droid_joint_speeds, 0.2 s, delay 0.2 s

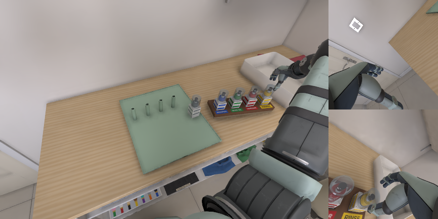R joints 156 49 -70 71 -27 -15 -7, 312 -772 152, 9 -4 -100, 65 -76 9, 56, tips 12 3 105, 20 72 105, 6 71 106, -9 35 51. L joints 158 -8 -42 124 -39 -5 -15, 457 325 204, 0 0 -100, -100 0 0, 81, tips 13 10 103, 18 -89 104, 3 -89 105, -11 -90 102. Torso joints 668. Base. Head -33 48. Camera 119 -45 599, 56 -36 -75, -54 -84 0

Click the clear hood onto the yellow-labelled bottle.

[-0.01, 0.02, -0.34, 0.21, -0.59, 0.59, -0.11, 0.30, 0.000, 0.007, 0.000, 0.000, 0.000, 0.000, 0.000, 0.000, 0.000, 0.000, 0.000, 0.000, 0.00, 0.00, 0.00, -0.01, 0.00, -0.01, 0.00, 0.00, 0.000, 0.000, 0.000, 0.000, 0.000, 0.000, 0.000, 0.000, 0.000, 0.000, 0.000, 0.000, -0.002, 0.000, 0.000, 0.00, 0.00, 0.00]
